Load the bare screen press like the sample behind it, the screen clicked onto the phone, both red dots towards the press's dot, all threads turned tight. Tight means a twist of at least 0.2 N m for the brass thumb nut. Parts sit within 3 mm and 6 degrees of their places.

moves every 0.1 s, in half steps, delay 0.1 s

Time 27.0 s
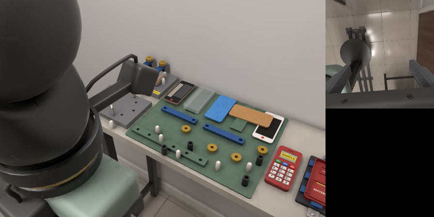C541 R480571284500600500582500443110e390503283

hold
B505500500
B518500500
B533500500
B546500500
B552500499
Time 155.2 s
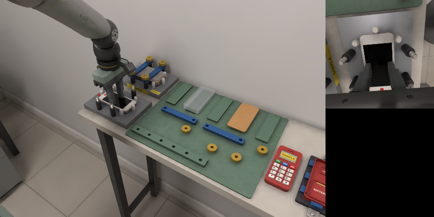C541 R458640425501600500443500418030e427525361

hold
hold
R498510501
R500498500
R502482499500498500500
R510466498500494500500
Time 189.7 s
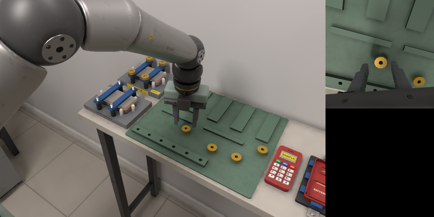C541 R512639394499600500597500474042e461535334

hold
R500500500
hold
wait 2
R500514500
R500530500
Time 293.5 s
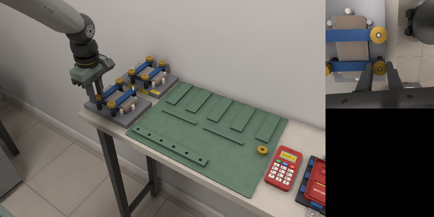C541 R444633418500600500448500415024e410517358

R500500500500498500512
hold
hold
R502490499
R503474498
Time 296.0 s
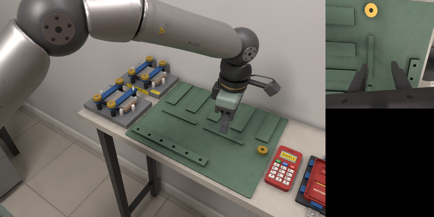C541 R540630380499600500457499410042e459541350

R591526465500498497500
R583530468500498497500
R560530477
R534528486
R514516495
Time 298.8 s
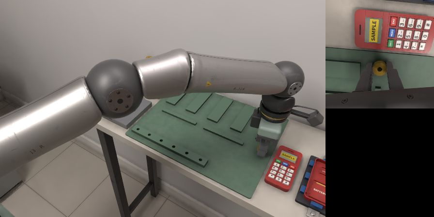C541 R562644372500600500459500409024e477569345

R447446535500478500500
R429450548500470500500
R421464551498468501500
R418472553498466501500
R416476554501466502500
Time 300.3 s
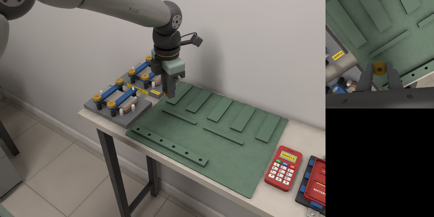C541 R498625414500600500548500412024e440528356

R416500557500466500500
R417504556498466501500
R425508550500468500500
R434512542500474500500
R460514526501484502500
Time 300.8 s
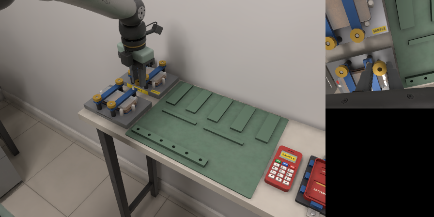C541 R475627428500600500573500432024e433527360

R482516513501492502500
R497512502
hold
hold
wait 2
R500504500
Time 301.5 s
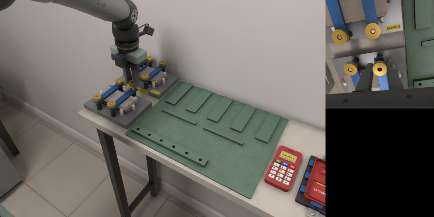C541 R471629431500600500577501436024e432527362

R500508500
R500514500
R500516500499508498500
R500510500499546498500
R500502500500588500500
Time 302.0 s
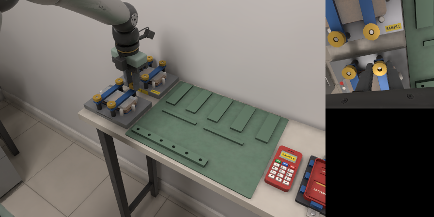C541 R471632431500600500572500431024e432528363

R502502499500608500500
R502502499500612500500
R502502499500612500500
R502502499500612500500
R502502499500612500500
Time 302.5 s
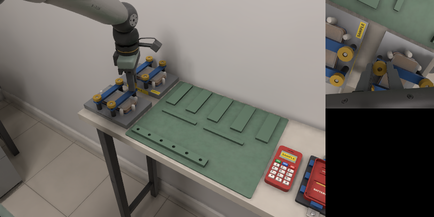C541 R471632431500600500479500402024e425528368

R502502499500612500500
R502502499500612500500
R500502497500612500500
R500502497500612500500
R500502497500610500500
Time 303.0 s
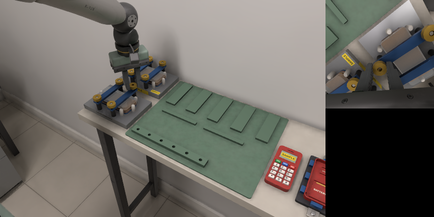C541 R471632431500600500404500471024e418530373

R500502497500610500500
R500502497500604500512
R500502497500564500500
R500500500500522500500
hold
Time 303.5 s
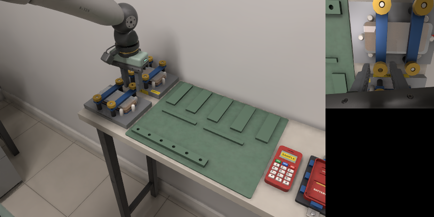C541 R472632431500600500413500549036e411532377

R498500501500492500500
R498500501500450500500
R500500500500406500500
R503500500500386500500
R500500500500382500500
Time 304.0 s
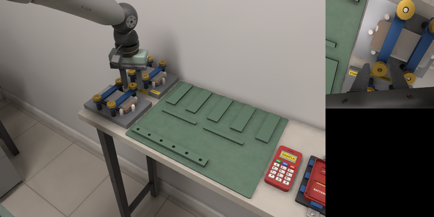C541 R472632431500600500400500504036e414531376

R500500500500382500500
R500500500500382500500
R500500500500382500500
R500500500500382500500
R500500500500382500500e534496479
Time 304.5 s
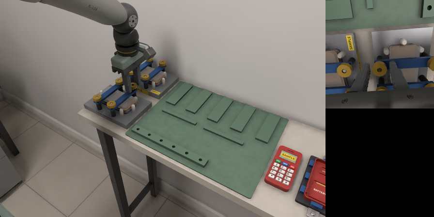C541 R471632431500600500454500411036e421529370

R500500500500382500500
R500500500500384500500
R498500501500384500500
R500500500500382500500
R500500500500382500500
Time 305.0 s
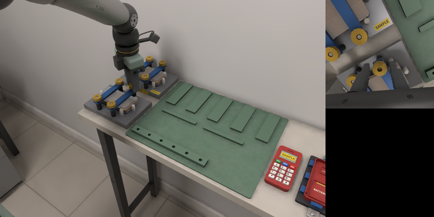C541 R471632431500600500560500420036e430528365

R500500500500382500500
R500500500500384500500
R500500500499384498500
R500500500499382498500
R500500500500382500500
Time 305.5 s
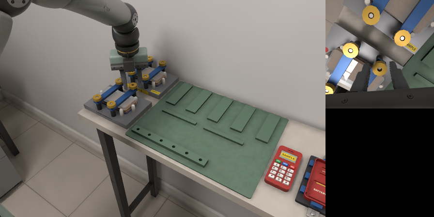C541 R471632431500600500598500519036e437529360

R502500499500382500500
R500500500500384500500
R500502500498384501500
R500502500500382500500e538518481
R500500500500382500500
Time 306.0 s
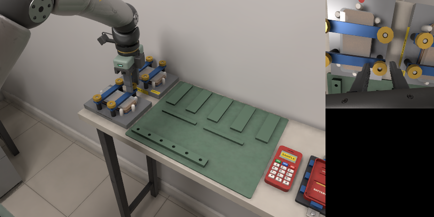C541 R472632431500600500526500597036e446532355

R500500500500382500500
R500500500500382500500
R500500500500382500500
R500500500500390500464
R500502500500434500500
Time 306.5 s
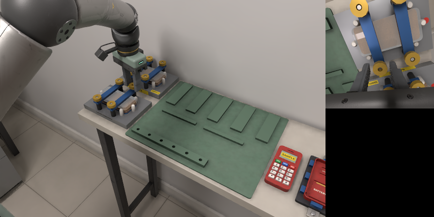C541 R471632431500600500424500565036e455537350

R500500500500478500500
hold
hold
R500500500500500500500
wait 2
R500500500500550500500
R500500500500600500500
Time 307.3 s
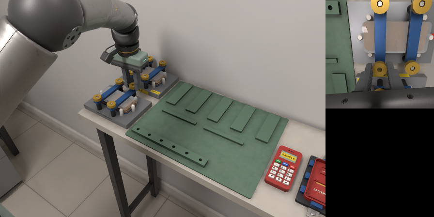C541 R471632431500600500413500549026e457538349

R500500500500616500500
R500500500500616500500
R500500500500618500500
R500500500500618500500
R500500500500618500500
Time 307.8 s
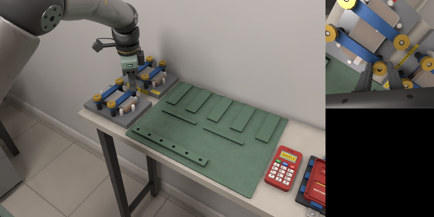C541 R471632431500600500498500600026e449533354

R500500500500618500500
R500500500500618500500
R500500500500618500500
R500500500500618500500e475492513
R500500500500618500500
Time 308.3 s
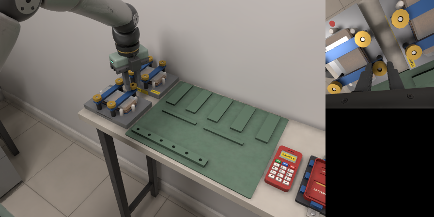C541 R471632431499600500589501545026e440530358

R500500500500618500500
R500500500500618500500
R500500500500618500500
R500500500500618500500
R500500500500618500500
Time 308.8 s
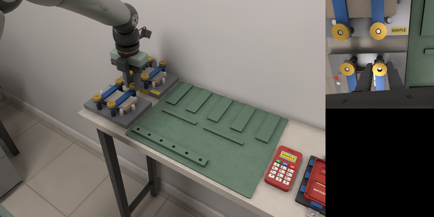C541 R471633431500600500579500439026e432529363

R500500500500618500500
R500500500500618500500
R500500500500618500500
R500500500500616500500
R500500500500618500500
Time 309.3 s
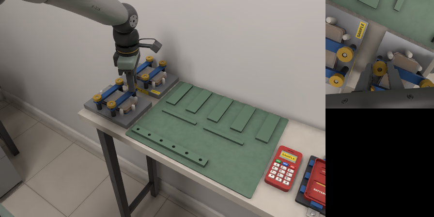C541 R471633431500600500479500402026e424529368

R500500500500618500500
R500500500500618500500
R500500500500616500500
R500500500500618500500
R500500500500618500500
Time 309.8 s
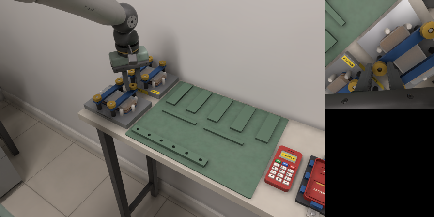C541 R471633431500600500403500476026e416530374

R500500500500610500510
R500500500500568500500
R500500500500524500500
hold
R499500498500490500500
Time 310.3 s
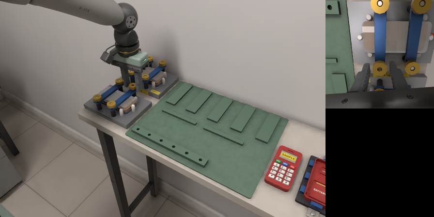C541 R472633431500600500413500550036e411533378

R499500498500448500500
R502500499500406500500e529488479
R502500499500386500500
R500500500500382500500
R498500501500382500500
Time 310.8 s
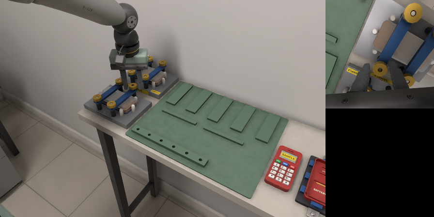C541 R472633431500600500400500492036e416531374

R501500502500382500500
R500500500500382500500
R500500500500382500500
R500500500500384500500
R500500500498384501500
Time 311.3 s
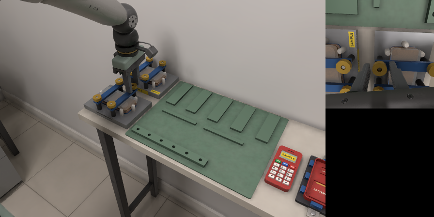C541 R471633431500600500464500407036e423529369

R500500500498382501500
R500500500500382500500
R500500500500384500500
R500500500500382500500
R500500500500382500500
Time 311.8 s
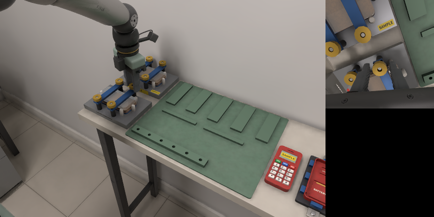C541 R471633431500600500568500427036e431529364

R500500500500384500500
R500500500500382500500
R502500499500382500500
R500500500500382500500
R500502500500382500500e537512479
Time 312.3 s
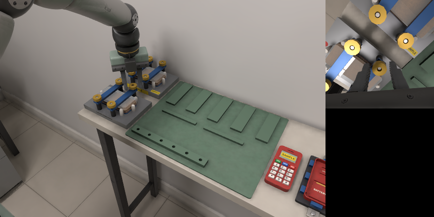C541 R472633431500600500595500530036e439530359

R500500500500382500500
R499500498500382500500
R498500501500384500500
R500500500500384500500
R502500499500382500500
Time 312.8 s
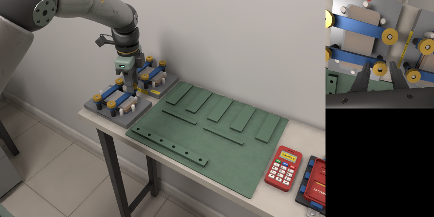C541 R471633431500600500515500599036e448533354

R500500500500382500500
R500502500500382500500
R500500500500390500464
R500500500500432500500
hold
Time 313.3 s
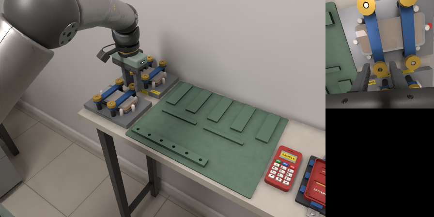C541 R471633431500600500418500558027e456538349

hold
hold
hold
R500500500500550500500
R500500500500600500500
R500500500500616500500
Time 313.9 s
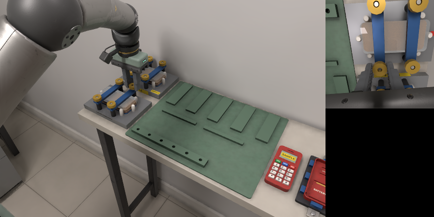C541 R471633431500600500421500562025e456538350

R500500500500616500500
R502500499500618500500e473484514
R502500499500618500500
R502500499500618500500
R502500499499618498500
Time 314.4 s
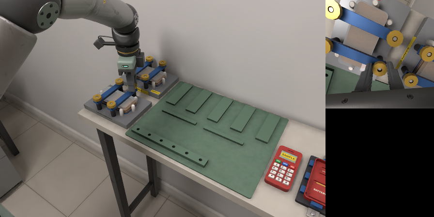C541 R471633431500600500521500598025e448533354

R502500499499618498500
R502500499500618500500
R500500497500618500500
R500500497500618500500
R500500497500618500500
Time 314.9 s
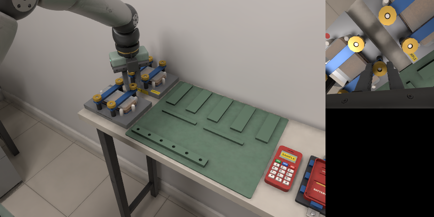C541 R471633431500600500597500523025e439530359

R500500497498618501500
R500500497498618501500
R499500498500618500500
R499500498500618500500
R499500498498618501500
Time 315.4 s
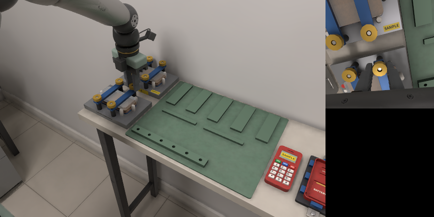C541 R472633431500600501563500422025e430528364

R499500498498616501500
R499500498500616500500
R499500498500618500500
R499500498500618500500e477504516
R500500500500618500500
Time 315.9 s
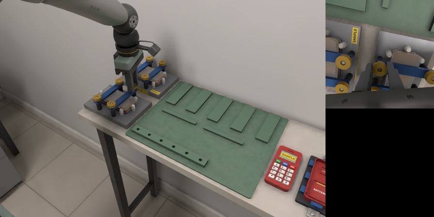C541 R472633431500600500458500409025e423529370

R500500500500618500500
R500500500500618500500
R500500500500618500500
R500500500500618500500
R500500500500608500510
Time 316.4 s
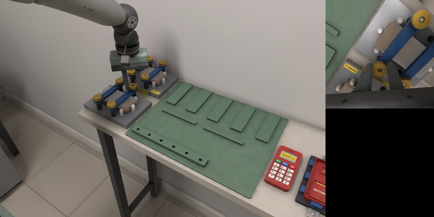C541 R471633431500600500400500499025e415531375

R500500500500566500500
R500500500500524500500
hold
R500500500499492498500
R500500500499450498500
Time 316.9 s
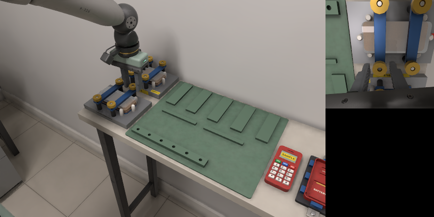C541 R471633431500600500413500550035e411532377

R500500500500404500500
R502500499500384500500
R500500500500382500500
R500500500498382501500
R500500500500382500500
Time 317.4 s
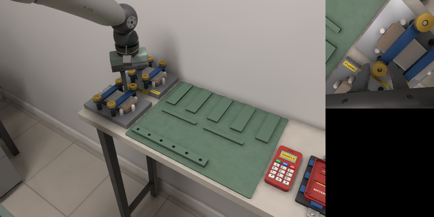C541 R471633431500600500405500470035e417530373

R500500500500382500500
R500500500500384500500
R500500500500384500500
R500500500498382501500
R500500500498382501500
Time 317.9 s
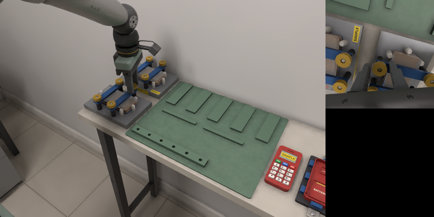C541 R471633431500600500485500401035e425529368

R500500500500382500500
R500500500500382500500
R500500500500384500500
R500500500500384500500
R499500498500382500500e535504477
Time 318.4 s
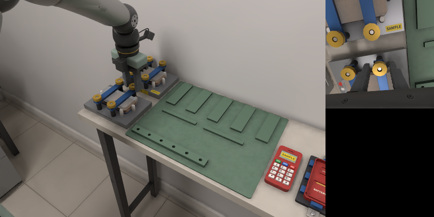C541 R472633431500600500583500444035e433529363

R500502500500382500500
R502500499500384500500
R498500501500382500500
R500500500500382500500
R500500500500382500500
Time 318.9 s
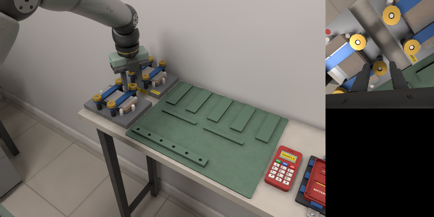C541 R471633431500600500586500550035e441530358

R500500500500384500500
R500502500500384500500
R500500500500382500500
R500500500500382500500
R500500500500382500500
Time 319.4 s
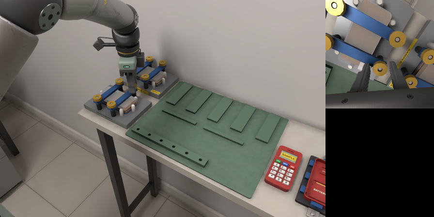C541 R471633431500600500492500600035e450534353

R500502500500382500500
R500500500500390500464
R500500500500432500500
hold
R500500500500498500500
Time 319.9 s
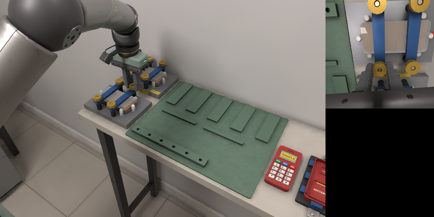C541 R471633431500600500414500550024e457538349

hold
hold
R500500500500550500500
R500500500500600500500
R500500500500616500500e473482514
R500500500500618500500
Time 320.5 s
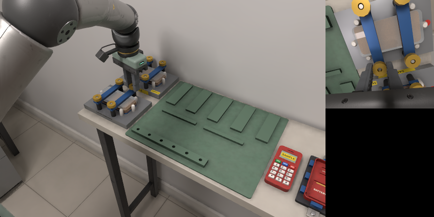C541 R471633431500600500437500578024e454536351

R500500500500618500500
R502500499500618500500
R502500499500618500500
R502500499500618500500
R502500499499618498500
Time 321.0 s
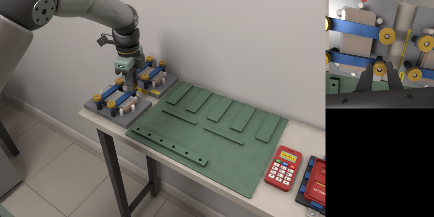C541 R471633431500600500542500591024e446532355

R502500499499618498500
R502500499500616500500
R500500497500616500500
R500500497500618500500
R499500498500618500500
